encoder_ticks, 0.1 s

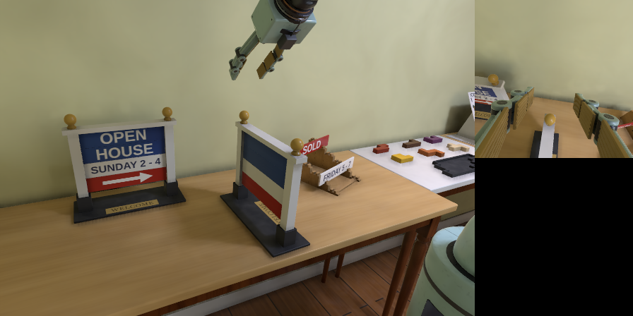R joints 46 2 124 -65 33 -87, 370 -591 438, 2 -73 -68, -100 -3 -1, 80. Torso joints 35. Base. Camera 809 239 566, -41 -82 -40, -90 43 4
2572,2075,3457,1309,2420,1060,80,35,0,0,2048

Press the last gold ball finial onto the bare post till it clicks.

2570,2071,3451,1312,2428,1053,80,35,0,0,2048
